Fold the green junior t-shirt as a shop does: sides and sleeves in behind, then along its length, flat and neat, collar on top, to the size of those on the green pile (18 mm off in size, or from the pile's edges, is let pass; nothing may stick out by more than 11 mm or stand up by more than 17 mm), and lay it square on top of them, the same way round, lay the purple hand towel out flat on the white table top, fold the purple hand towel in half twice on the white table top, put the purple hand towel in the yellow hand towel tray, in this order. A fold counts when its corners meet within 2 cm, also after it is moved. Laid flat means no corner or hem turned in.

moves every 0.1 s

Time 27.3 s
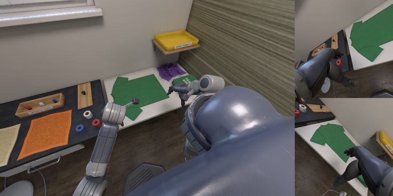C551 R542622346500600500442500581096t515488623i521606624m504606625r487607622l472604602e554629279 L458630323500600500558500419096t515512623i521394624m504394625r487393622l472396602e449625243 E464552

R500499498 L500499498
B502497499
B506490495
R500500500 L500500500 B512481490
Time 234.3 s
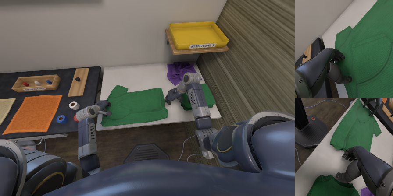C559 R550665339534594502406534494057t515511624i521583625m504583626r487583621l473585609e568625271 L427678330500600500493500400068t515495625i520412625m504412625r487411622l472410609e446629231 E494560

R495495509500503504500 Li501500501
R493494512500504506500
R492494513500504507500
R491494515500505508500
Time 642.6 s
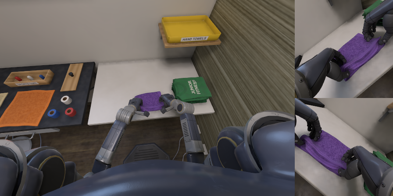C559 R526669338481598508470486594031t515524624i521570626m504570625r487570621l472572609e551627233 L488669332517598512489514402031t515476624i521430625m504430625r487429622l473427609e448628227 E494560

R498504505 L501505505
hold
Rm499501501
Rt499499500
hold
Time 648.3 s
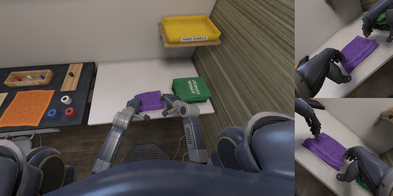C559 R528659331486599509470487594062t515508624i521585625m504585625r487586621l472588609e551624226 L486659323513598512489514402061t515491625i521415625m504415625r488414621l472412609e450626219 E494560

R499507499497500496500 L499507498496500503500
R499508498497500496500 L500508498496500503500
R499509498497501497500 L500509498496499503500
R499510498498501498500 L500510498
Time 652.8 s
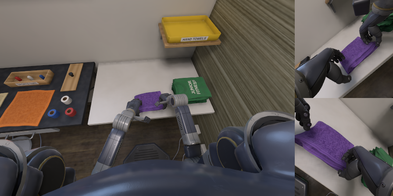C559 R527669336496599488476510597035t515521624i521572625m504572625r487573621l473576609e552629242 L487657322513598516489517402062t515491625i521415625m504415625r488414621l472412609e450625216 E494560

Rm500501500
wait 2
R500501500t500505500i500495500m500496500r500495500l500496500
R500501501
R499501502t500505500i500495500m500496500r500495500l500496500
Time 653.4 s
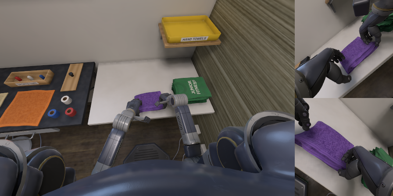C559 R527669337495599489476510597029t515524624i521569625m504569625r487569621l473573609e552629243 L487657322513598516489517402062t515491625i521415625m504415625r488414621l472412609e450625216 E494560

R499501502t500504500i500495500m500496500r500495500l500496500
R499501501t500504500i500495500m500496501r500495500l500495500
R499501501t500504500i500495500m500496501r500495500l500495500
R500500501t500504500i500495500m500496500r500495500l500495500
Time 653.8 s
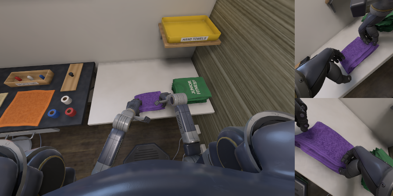C559 R527669338495599489477510597019t515529624i521563625m504563625r487564621l472567610e552629244 L487657322513598516489517402062t515491625i521415625m504415625r488414621l472412609e450625216 E494560

R499500501t500504500i500495500m500495500r500495500l500494500
R499501502t500505500i500495500m500495500r500495500l500494500
R499500502t500505500i500494500m500496500r500495500l500494500
R500499501t500505500i500494500m500495500r500495500l500494500
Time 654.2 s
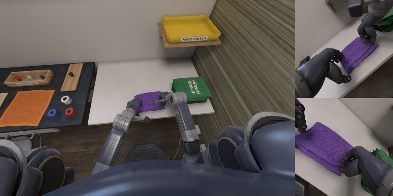C559 R526669340495599488476510597008t515534625i521557626m504557625r487557622l472560610e552629246 L487657322513598516489517402062t515491625i521415625m504415625r488414621l472412609e450625216 E494560

R500500501t500505500i500494500m500496500r500495500l500494500
Rt500506500i500493499m500495500r500495500l500494500
Rt500507499i500493498m500495500r500495500l500494500
Rt500508499m500495500r500495500l500494500
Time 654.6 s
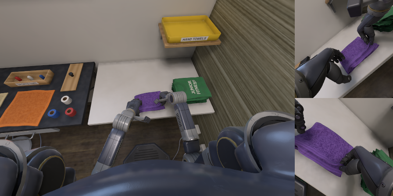C559 R526669340496599488476510597001t515536626i521552626m504552625r487551622l472553610e552629247 L487657322513598516489517402062t515491625i521415625m504415625r488414621l472412609e450625216 E494560

Rt500504499i500496499m500495500r500496500
Rt501514496i500494498m500498499
Rt503531487i498484494m500493496
Rt506546475i497476488m501489493
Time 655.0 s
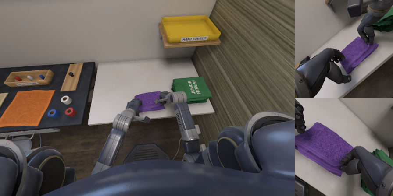C559 R526669340496599488476510597000t515537626i520551626m504550626r487547622l472549610e552629247 L487657322513598516489517402062t515491625i521415625m504415625r488414621l472412609e450625216 E494560

Rt507548471i498473486m501488493
Rm502488493
hold
hold
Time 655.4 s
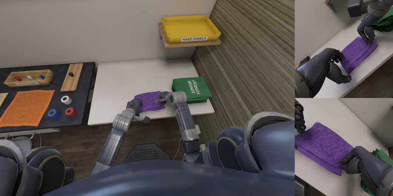C559 R526669340496599488476510597000t515541625i521551626m504549625r487547622l472549610e552629246 L487657322513598516489517402062t515491625i521415625m504415625r488414621l472412609e450625216 E494560

Rt507545472m501488493
R499499499
R500497499502500500500
R500495498504500501500
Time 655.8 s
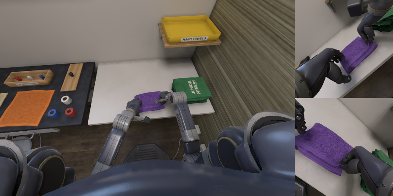C559 R526668340495599490476509597000t515542624i521551626m503548624r487547622l472549610e552629246 L487657322513598516489517402062t515491625i521415625m504415625r488414621l472412609e450625216 E494560

R500495497505500501500m502489494
R500494497507500501500
R501494497508500502500
R501495496508500502500i496472485
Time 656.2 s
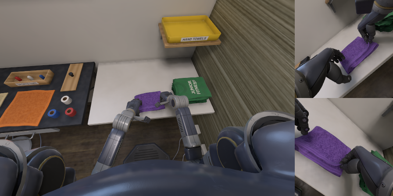C559 R526666339493600500476498597000t515542624i521551626m504547624r487547622l472549610e552628240 L487657322513598516489517402062t515491625i521415625m504415625r488414621l472412609e450625216 E494560

R501497495508500502500
R501499495509500502500
R501500494510500503500
R501500494510500503500t506545472
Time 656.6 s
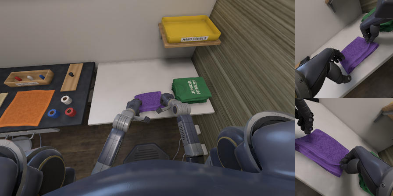C559 R527666338489598514477484596000t516542624i522551626m504547624r487547622l472549610e551626231 L487657322513598516489517402062t515491625i521415625m504415625r488414621l472412609e450625216 E494560

R501500494509500502500
R500501495509500502500
R500502496509500502500
R501503496508500502500
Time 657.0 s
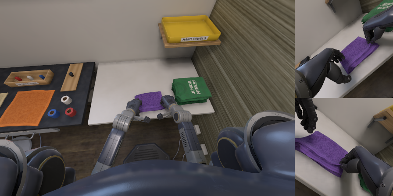C559 R527666337486595527477470593000t516543625i522552626m504547624r487547622l472549610e552623223 L487657322513598516489517402062t515491625i521415625m504415625r488414621l472412609e450625216 E494560

R500503496507500502500
R500503497507500502500
R500504498506500502500
R501503498505500501500
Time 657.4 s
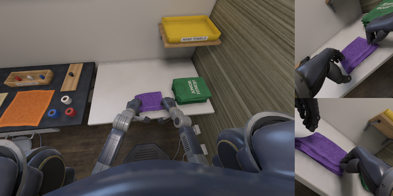C559 R527668336484592536478461589000t516543624i522551626m504547624r487547622l472549610e554621219 L487657322513598516489517402062t515491625i521415625m504415625r488414621l472412609e450625216 E494560

R501502499
R500501499
hold
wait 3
R500498499
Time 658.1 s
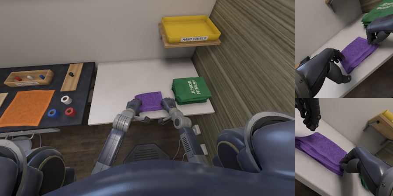C559 R527668336484591537478460589000t516543624i522551626m504547624r487547622l472549610e555621219 L487657322513598516489517402062t515491625i521415625m504415625r488414621l472412609e450625216 E494560

R500497498501500500500
R500498496
R500498496502500501500
R500499496
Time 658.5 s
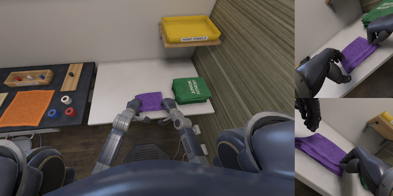C559 R527667335483591539478458588000t516543624i522551626m504547624r487547622l472549610e556620217 L487657322513598516489517402062t515491625i521415625m504415625r488414621l472412609e450625216 E494560

R501501495501500500500
R501501496501500500500
R500502497
R500501498501500500500
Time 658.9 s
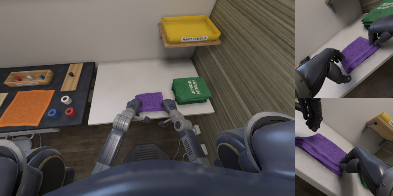C559 R527668334483590540478457588000t516543624i522552626m504547624r487547622l472549610e558619216 L487657322513598516489517402062t515491625i521415625m504415625r488414621l472412609e450625216 E494560

hold
hold
R499500498496500499500t506543473i496473486
R499499496492500498500t504530483i497483492m501498497r500506501l499505500
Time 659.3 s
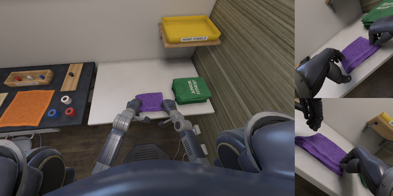C559 R527668333484591538478459588000t516543624i522552626m504547624r487547622l472549610e556619216 L487657322513598516489517402062t515491625i521415625m504415625r488414621l472412609e450625216 E494560

R500499496491500498500t501502497i499503499m500513501r499517501l498517501
R500499497491500498500t499481500i499517500m500523502r500521501l500523500
R501499497490500498500t499476501i499519499m500520501r500520500
R501499497490500498500t500476501i498517498m500517500r501509499l501508499
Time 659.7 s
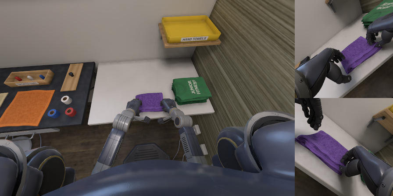C559 R527668332487596525477473593020t515531624i522565626m504566625r487568623l471570610e551621218 L487657322513598516489517402062t515491625i521415625m504415625r488414621l472412609e450625216 E494560

R500499496491500498500t500490500i499507499m500506500r501504499l501504499
R500500496491500498500t500498500i500501500
R501500496491500497500t500502500m500499500
R501499497491500497500
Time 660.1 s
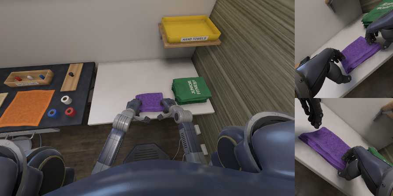C559 R528668330490599511477487596036t515521624i521572625m504572625r488572622l472573609e550623222 L487657322513598516489517402062t515491625i521415625m504415625r488414621l472412609e450625216 E494560

R500500497490500498500i500499500
R500500496491500498500
R500500496494500499500
R500501496
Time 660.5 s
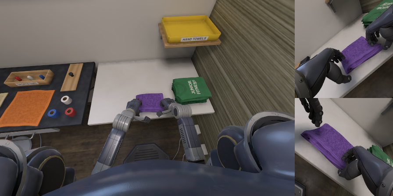C559 R528668328493600499476500597035t515522624i521572625m504572625r488572622l472574609e550625227 L487657322513598516489517402062t515491625i521415625m504415625r488414621l472412609e450625216 E494560

R500503496
R500504497
R500503499
R500503499
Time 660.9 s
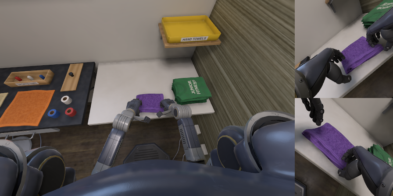C559 R528669327493600498476500597035t515522624i521572625m504572625r488572622l472574609e550625227 L487657322513598516489517402062t515491625i521415625m504415625r488414621l472412609e450625216 E494560

hold
R500501499m500500501
R500498500
R500495501499500499500
